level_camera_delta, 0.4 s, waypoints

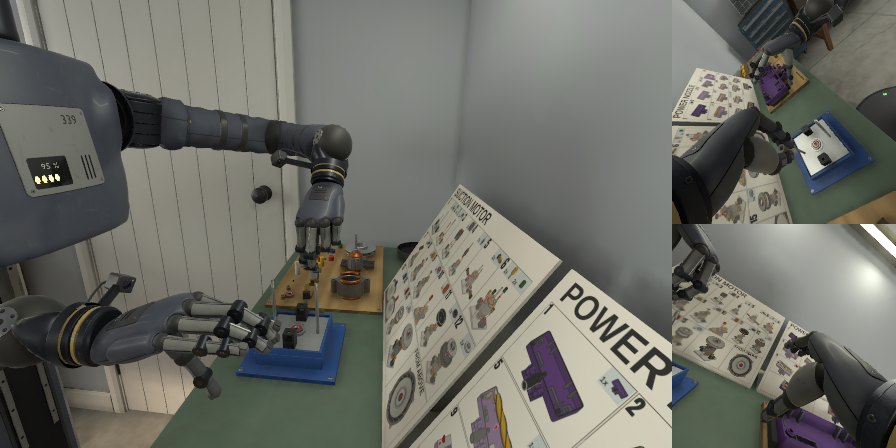R -110 246 313, 77 64 2, 64 -76 -11, 96, tips 15 -12 123, 21 106 124, 4 106 125, -13 107 122, -28 104 102. L -43 221 534, -1 100 -2, 20 2 98, 3, tips 15 -38 124, 23 -52 125, 6 -59 126, -10 -42 57, -22 -42 51. Base. Camera 372, 0 28 96, 100 1 0

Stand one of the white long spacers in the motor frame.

R500500500t500500500i500500500m500500500r500500500l500500500 L508488473499493500497t500488496i499503499m500508497r500500500l500500500 B500500500
